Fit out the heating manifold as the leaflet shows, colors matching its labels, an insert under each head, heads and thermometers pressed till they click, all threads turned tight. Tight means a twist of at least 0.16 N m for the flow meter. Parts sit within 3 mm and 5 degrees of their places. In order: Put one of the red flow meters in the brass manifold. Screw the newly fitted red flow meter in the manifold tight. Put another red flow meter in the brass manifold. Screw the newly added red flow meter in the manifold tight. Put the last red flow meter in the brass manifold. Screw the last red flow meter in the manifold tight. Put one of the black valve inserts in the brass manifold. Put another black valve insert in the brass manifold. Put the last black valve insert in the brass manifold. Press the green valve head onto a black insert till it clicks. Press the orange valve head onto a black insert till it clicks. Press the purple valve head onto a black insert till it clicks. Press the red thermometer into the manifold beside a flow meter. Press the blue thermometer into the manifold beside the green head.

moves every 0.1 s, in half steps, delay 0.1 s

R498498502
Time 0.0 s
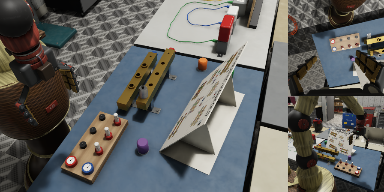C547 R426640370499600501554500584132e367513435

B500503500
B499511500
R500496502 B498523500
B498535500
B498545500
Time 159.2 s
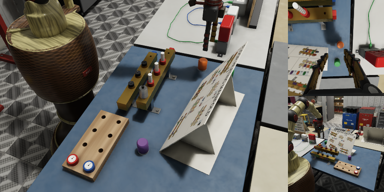C547 R556677480498600501539500592059e465555495

R587556471
R566562475
R539562483
R519550489
R504534494
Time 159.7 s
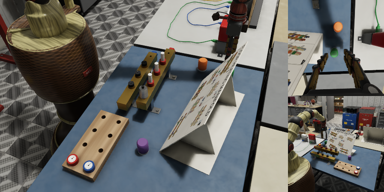C547 R576691475498600501539500592059e480581492

R498520498
hold
hold
hold
hold
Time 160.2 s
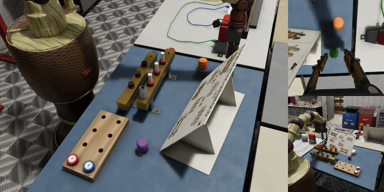C547 R577697474499600501539500592059e482585491

hold
R501508488
R504520478
R504540480
R501546490
R498540498
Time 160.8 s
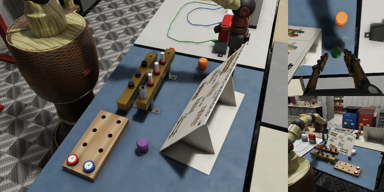C547 R578703471499600501539500592059e483590489

R496524500
R496508500
hold
hold
R496498500
hold
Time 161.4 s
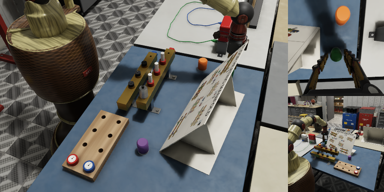C547 R578708471499600501539500592059e484594489

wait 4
R496494500
hold
hold
hold
R496494500500500500460
R496494500500500500460
R496496500500500500460
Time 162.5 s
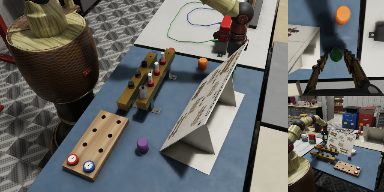C547 R578708471499600501539500592059e484594489

hold
R496496500500500500460
R496494500500500500460
R496496500500500498460
R496496500500500498490
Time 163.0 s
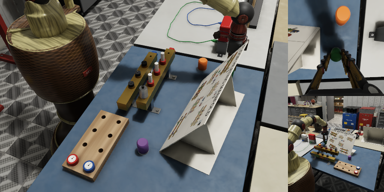C547 R578708471499600501539500592040e484594489

R496496500500500500490
R496496500500500500490
R496486502
R496470502
R496440502
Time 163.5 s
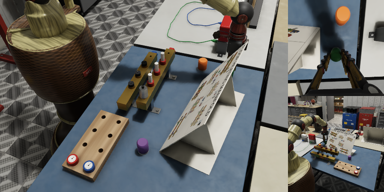C547 R578707471499600501539500592039e484594489

R492408501
R486392505
R479392508
R465416515
R450448524
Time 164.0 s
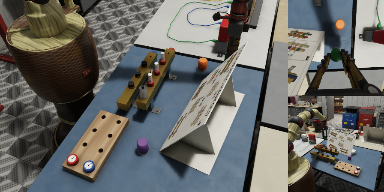C547 R576685472500600500539499592039e479578490

R427472534
R406478543
R392476543
R384476539
R383478531
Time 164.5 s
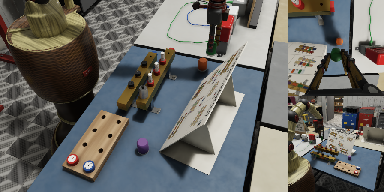C547 R555679482501600500539500592039e466556495

R384480525
R384480517
R383480511
R381482504
R380484498
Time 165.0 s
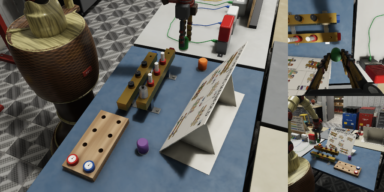C547 R525674487501600500539499592039e447538499

R380486490
R379490482
R384500476
R390510473
R410520475
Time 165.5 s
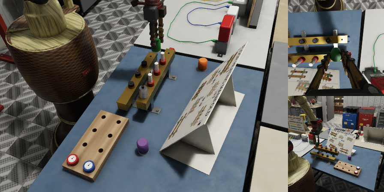C547 R495673483501600501539499592039e427527499

R433530481
R461532487
R483528493
R494516498
R496506500
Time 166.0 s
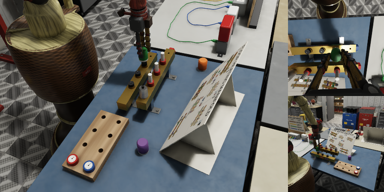C547 R484681480499600501539499592039e423527497

hold
hold
hold
hold
hold
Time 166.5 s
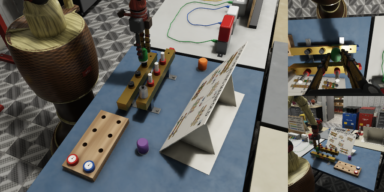C547 R483681480500600501539500592039e424527497

hold
R498498498
hold
hold
R498496500
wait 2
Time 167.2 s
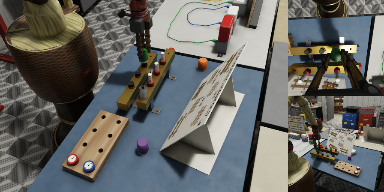C547 R484682479500600501539500592039e424527496

R498504502
R498512502
R498522502
R498528500
R498528500
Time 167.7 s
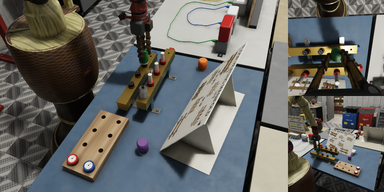C547 R484685480499600501539500592039e426529496

R496524500
R496520500
R496518500
R496518500
R496522500
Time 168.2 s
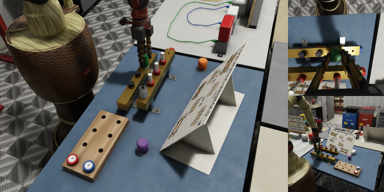C547 R484690480499600500539500592039e430532495

R496524500
R496522500
R496514500
R496504502
R496502502
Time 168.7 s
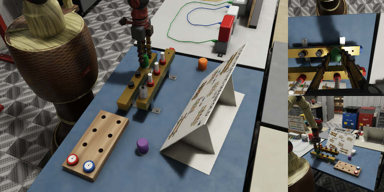C547 R484690480499600500539500592039e431533495

hold
hold
R496498500
R496494500
hold
hold
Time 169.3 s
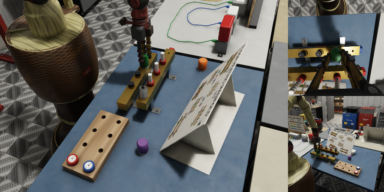C547 R484690480499600500539500592039e430532495

R496494500500500500515
hold
hold
hold
R498496500
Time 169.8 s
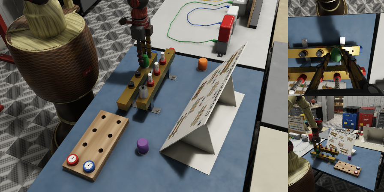C547 R484690480499600500539500592048e430532495

hold
R498490500
R498474500
R504454502
R513440509
